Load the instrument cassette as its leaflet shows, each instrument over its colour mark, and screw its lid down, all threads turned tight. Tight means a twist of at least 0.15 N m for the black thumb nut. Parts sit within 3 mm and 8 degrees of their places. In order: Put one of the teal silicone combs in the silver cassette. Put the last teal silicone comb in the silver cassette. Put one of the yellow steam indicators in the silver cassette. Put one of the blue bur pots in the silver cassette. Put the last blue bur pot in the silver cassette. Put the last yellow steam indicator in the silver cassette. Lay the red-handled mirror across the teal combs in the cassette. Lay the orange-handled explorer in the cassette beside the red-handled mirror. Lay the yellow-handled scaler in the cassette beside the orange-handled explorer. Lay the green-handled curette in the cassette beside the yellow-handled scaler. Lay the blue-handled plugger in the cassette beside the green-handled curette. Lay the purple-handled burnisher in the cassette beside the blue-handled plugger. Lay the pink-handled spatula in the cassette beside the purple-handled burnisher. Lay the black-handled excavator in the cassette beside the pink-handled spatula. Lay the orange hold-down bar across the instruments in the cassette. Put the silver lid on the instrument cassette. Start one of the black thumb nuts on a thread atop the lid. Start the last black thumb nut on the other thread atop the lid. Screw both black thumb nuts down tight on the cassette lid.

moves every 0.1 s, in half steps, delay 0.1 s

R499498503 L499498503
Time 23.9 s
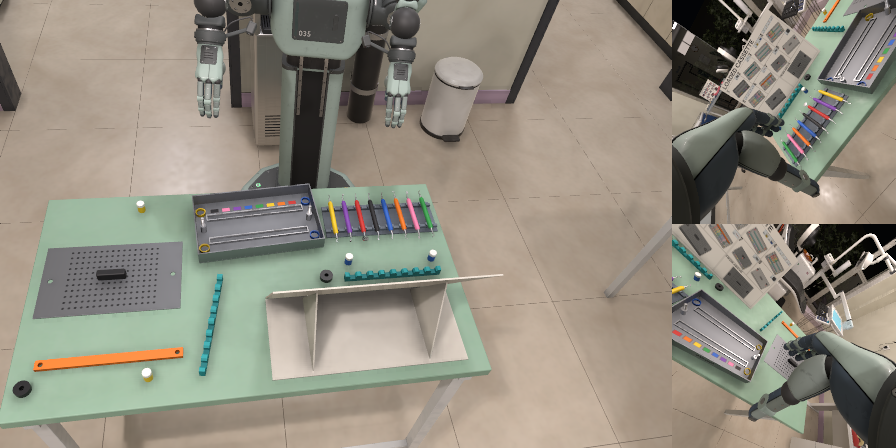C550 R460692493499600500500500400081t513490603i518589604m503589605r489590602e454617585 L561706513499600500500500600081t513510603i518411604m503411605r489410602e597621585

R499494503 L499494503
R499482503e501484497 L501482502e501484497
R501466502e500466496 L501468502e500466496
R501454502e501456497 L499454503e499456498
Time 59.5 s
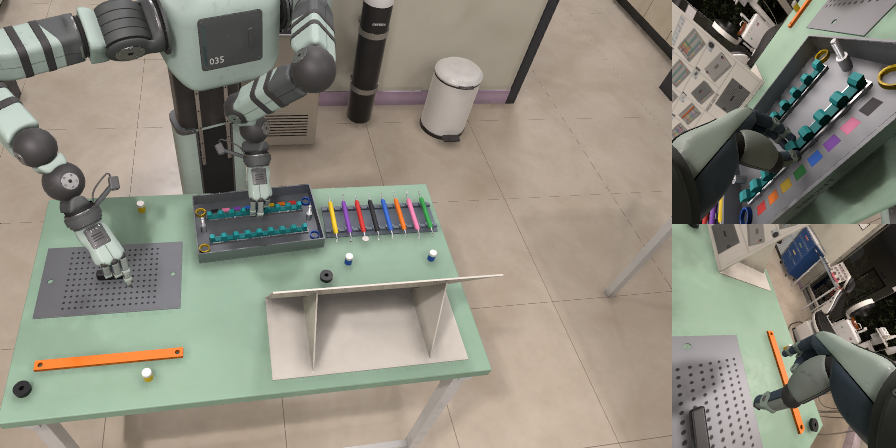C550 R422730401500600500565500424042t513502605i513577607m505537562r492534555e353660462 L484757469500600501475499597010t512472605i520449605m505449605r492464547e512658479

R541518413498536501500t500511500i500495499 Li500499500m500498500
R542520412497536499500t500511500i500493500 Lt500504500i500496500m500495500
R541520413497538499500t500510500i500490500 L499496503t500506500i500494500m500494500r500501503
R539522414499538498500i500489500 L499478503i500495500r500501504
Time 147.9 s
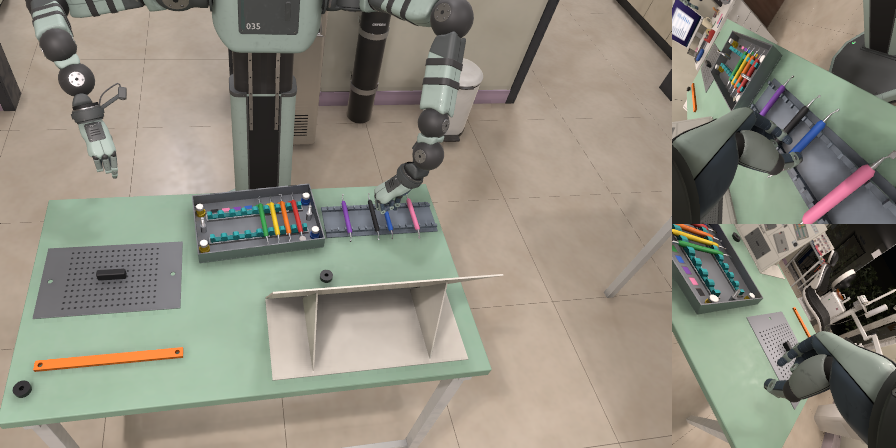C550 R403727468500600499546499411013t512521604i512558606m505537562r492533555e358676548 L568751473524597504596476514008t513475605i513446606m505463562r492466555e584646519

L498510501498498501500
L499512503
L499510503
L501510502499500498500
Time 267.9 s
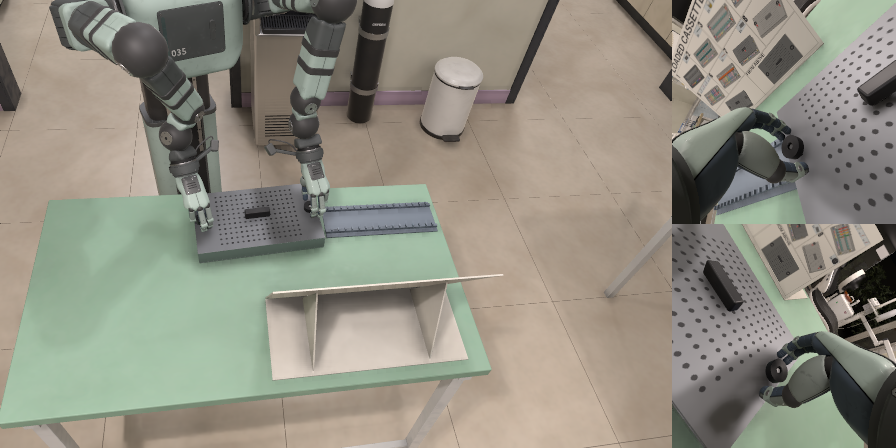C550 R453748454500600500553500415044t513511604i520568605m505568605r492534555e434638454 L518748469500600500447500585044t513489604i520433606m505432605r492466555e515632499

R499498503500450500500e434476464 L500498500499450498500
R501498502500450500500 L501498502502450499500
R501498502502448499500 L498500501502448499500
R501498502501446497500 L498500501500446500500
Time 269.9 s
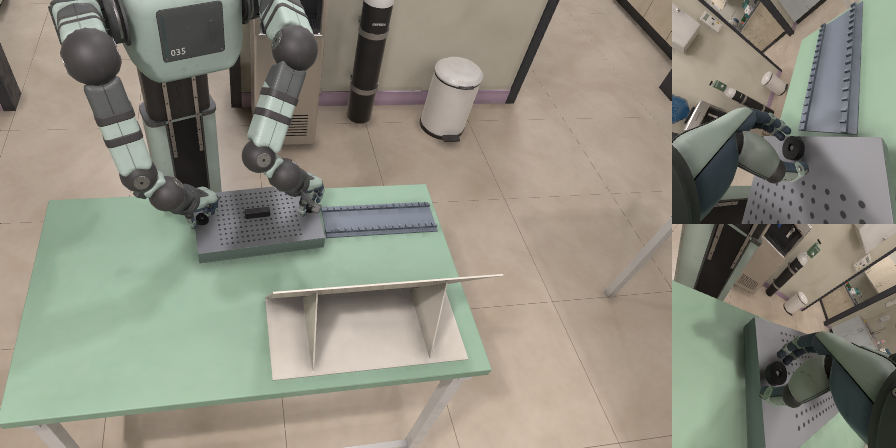C550 R453748454501600500551500586044t513511604i520568605m505568605r492534555e419638446 L517748469501600500449500414044t513489604i520433606m505432605r492466555e501653488

Ri500495500 Lt500495500i500505500m500505500
Rt500505500i500495500m500495500 Lt500495500i500506500m500505500
Rt500504500i500495500m500495500 Lt500496500i500506500m500505500
Rt500504500i500495500 Lt500496500i500506500m500505500
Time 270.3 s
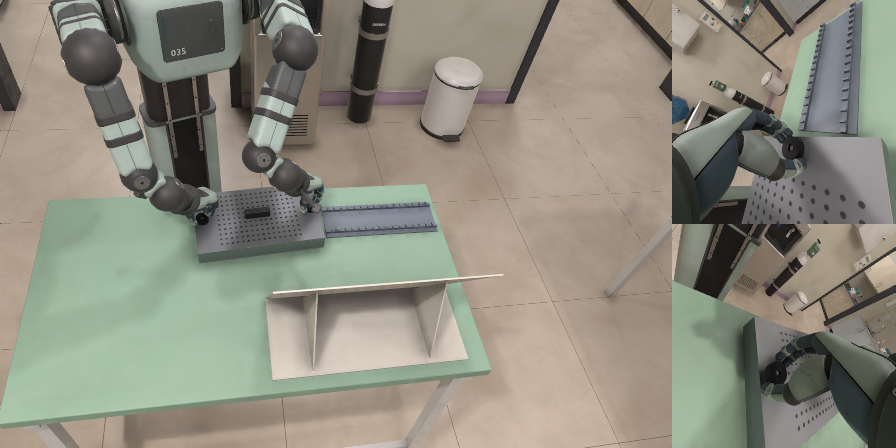C550 R453748454501600500551500586033t513516604i520562605m505562605r492534555e419638446 L517748469501600500449500414033t513484604i520439606m505438605r492466555e501653488

Rt500503500i500495500m500495500 Lt500496500i500507500m500505500
Rt500504500i500495500m500496500 Lt500496500i500507500m500505500
Ri500495500m500496500 Lt500501500i500501499m500505500
Rt500499500i500495500m500501500 Lt500497499i500505498m500501499
Rt500507499i499497499m500497499 Lt501486497i499509497m500505498r500500499
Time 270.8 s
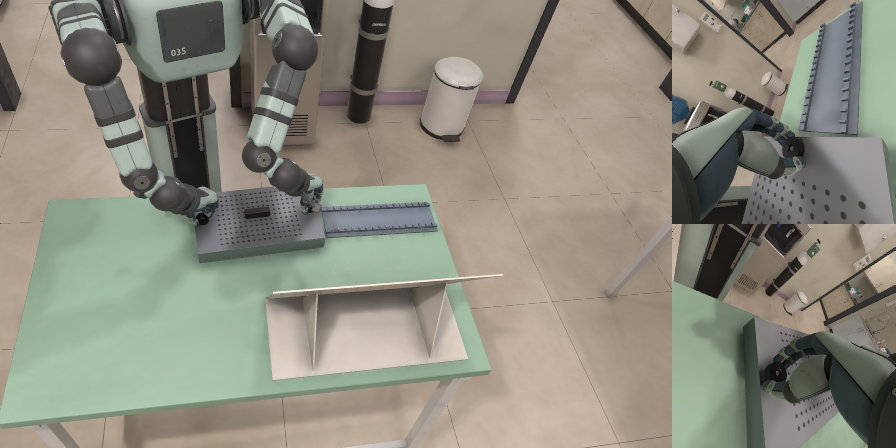C550 R453748454501600500551500586025t513519605i520556606m505557605r492534555e419638446 L517748469501600500449500414026t513482605i520444606m505444606r492466555e501653488

Rt501518496i499493498m500492497r500500498 Lt502476493i498513496m500509496r500500497
Rt502523493i498491497m500489496 Lt503473491i498515495m500511495
Rm500490496r500500497
R501500502498510501500t502523493i498488497m499488496 L500498504500512500500r500500498
R502500504498538501500i498488496r500500498 L500498504499540503500m499511496r500500498
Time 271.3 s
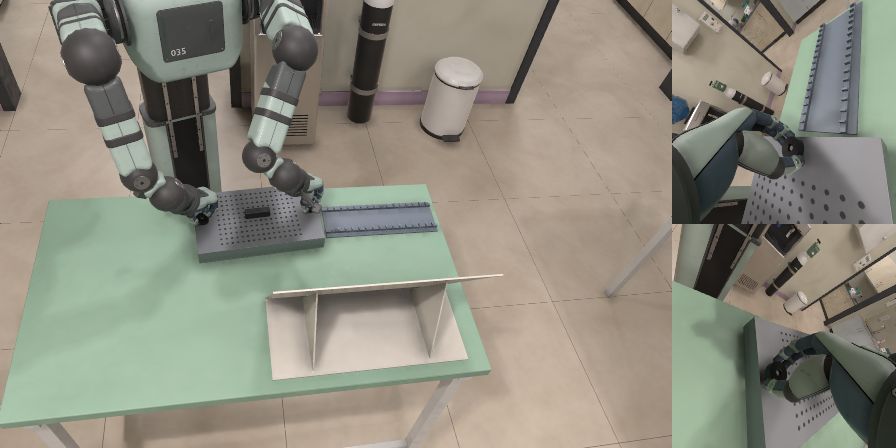C550 R453748454501600500551500586022t513521604i520555605m506557605r492534553e419638446 L517748469501600500449500414022t513479604i521445605m506444605r492466552e501653488

R502498504498568501500t502524492i498487496m499487496r500500498 L502498504499570503500r500500498
R501498502498590501500t502526490m500488495r500500498 L501498502498590501500
R502500499500600500500t502526491m500488495r500500498 L501498502500602500500r500500498
R502500499500602500500r500500498 L501500502500604500500
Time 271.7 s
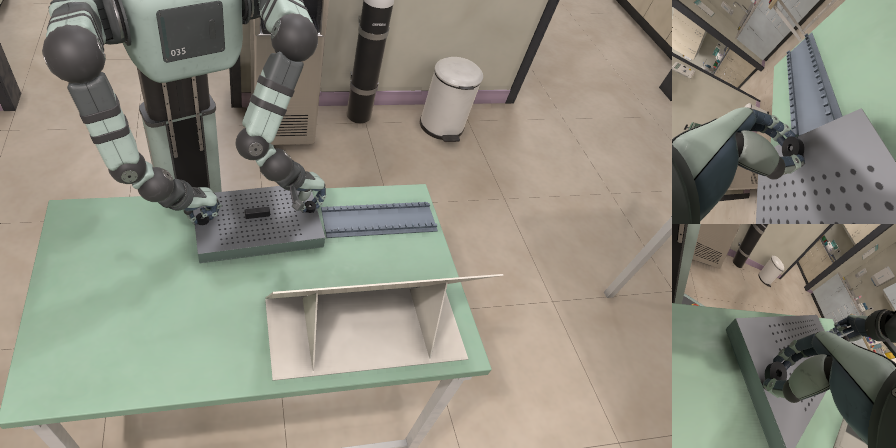C550 R453748454500600499583501556022t513521604i519554605m505556605r492534551e411636444 L517748469500600500416500446022t513479604i521445605m505444605r492466550e501646489

R500500500500602500500 L501500502498604501500e514468513
R500500500498604501500r500501498 L500498500498606501500r500499498e532474517
R500500500498596501500e522502504 L500498500498598501500
R498500501498574501500e519508501 L501500502498576501500
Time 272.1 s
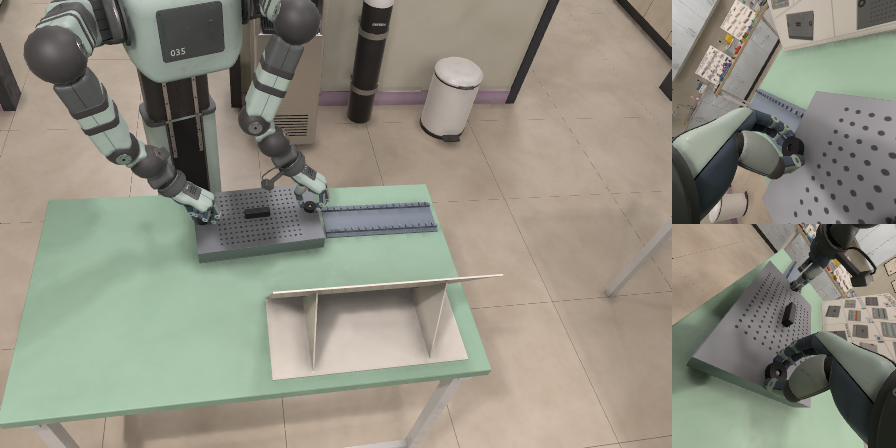C550 R454748454500600500599500483022t513521604i519555605m505556605r492534549e407636443 L518748469500600500402500521022t513479604i521445605m505444605r492466548e502639492

R498500501500558500500e524510503 L500498500500558500500
R496500502500552500500t501525491m500487495r500501499 L498498501500552500500
R496500502498552501500 L500498500498552501500
R496500502498552501500 L499500503498552501500
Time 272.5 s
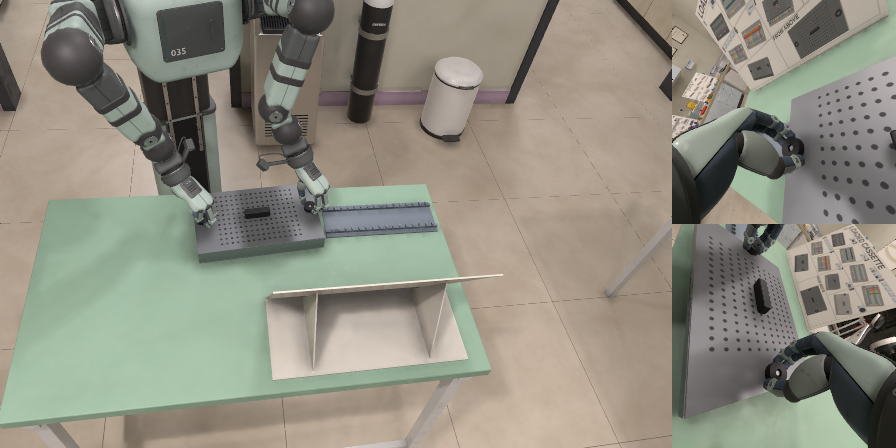C550 R454748454500600500580500439022t513521604i519555606m505556605r492535548e414637444 L518748468500600500424500565022t513479604i521445605m505445605r492465547e509635495

R496500502500550500500e583514542 L499500503500552500500
R496500502501550502500e560526529 L498500501500550500500
R496500500501554502500 L498500501500554500500
R496500500498564501500 L498500501500562500500
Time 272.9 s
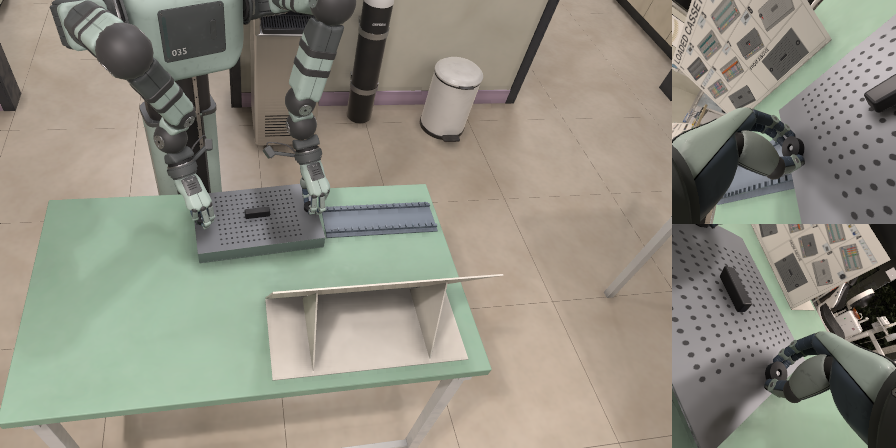C550 R454748454500600500553500415022t512521604i520555606m505557605r492536547e431639452 L518749468499600500454500589022t513479604i521445605m505445605r492465547e519633501

R496500502498572501500 L498500501500572500500
R496500502498580501500 L498500501498582501500
R494500501500592500500e521520514 L498500501498594501500
R495500503500602500500 L498500501498602501500
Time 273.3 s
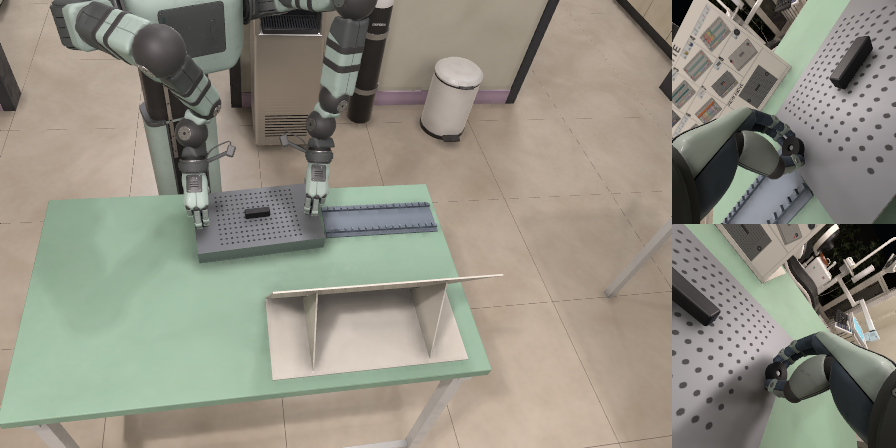C550 R454748454500600499496499400022t512521604i520555606m506557606r492536547e444644461 L518749468499600500512500599022t513479604i521445605m505445605r492465547e532634510

R495502503501604502500e514516509 L496500502499606498500
R495502503502600499500e512512510 L496500502499604498500
R496500505502590499500 L497500504500594500500
R497500506502576499500t504525491m499486494 L499500503500580500500
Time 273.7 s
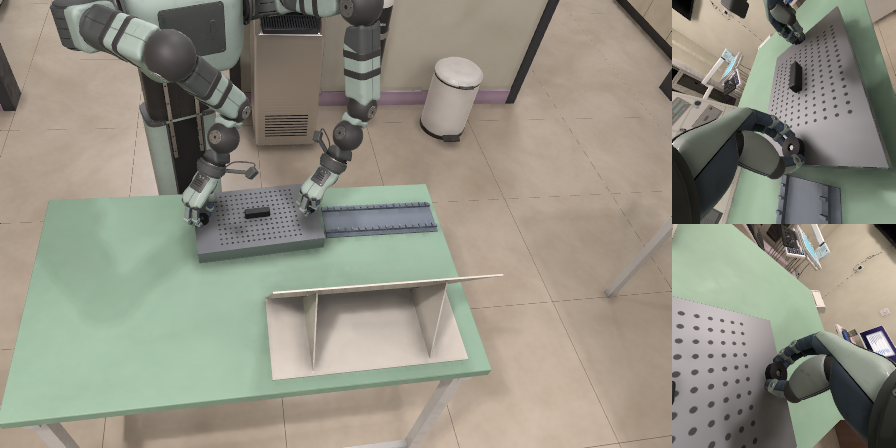C550 R454748453500600498435499424022t511521604i520555606m506557606r492536547e446646463 L518749468500600499571501571022t514479604i521445605m505445605r492465547e532637509

R497500506502564499500e502510499 L497500504500568500500t499475491i497516495r500499500
R497500506500554500500 L498500505502556499500
R497500506500546500500t507525491 L497500506502548499500
R495500507502540499500 L497500506500540500500
